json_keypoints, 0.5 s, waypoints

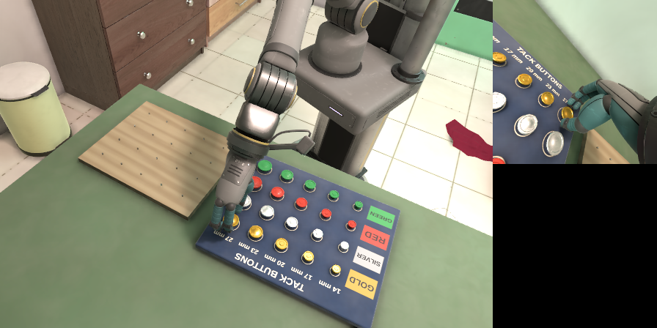R 632 232 36, 4 1 -100, 95 31 4, 27, tips 12 18 105, 20 57 105, 5 58 106. Base. Camera 863 470 553, -48 -45 -75, -74 66 7
{"arm": {"points": [627.7, 230.1, 155.8, 609.9, 224.3, 35.0, 654.5, 238.9, 36.8], "thumb": [12.0, 17.7, 104.7], "index": [20.3, 56.8, 105.5], "middle": [5.4, 57.8, 105.5]}, "base": [0.0, 0.0, 0.000]}

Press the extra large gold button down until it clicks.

{"arm": {"points": [649.9, 232.2, 159.7, 629.4, 225.6, 38.8, 679.6, 242.0, 40.9], "thumb": [13.0, 16.3, 104.7], "index": [20.3, 62.3, 105.5], "middle": [5.4, 62.3, 105.5]}, "base": [-0.2, 0.1, 0.000]}
